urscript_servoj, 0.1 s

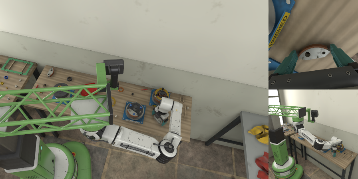R joints 30 79 -104 94 -102 77 38, 763 158 20, 0 0 -100, 49 -87 0, 94. Torso joints 422. Base. Camera 374 -378 1313, 16 52 -84, 98 -15 10
servoj([0.5153, 1.3817, -1.8114, 1.6352, -1.7782, 1.3464, 0.6572])
rq_move(0)
set_torso([0.422])
set_base([0.000, 0.000, 0.0000])

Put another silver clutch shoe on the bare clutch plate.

servoj([0.5154, 1.3764, -1.8147, 1.6319, -1.7839, 1.3414, 0.6557])
set_base([0.000, 0.000, 0.0002])
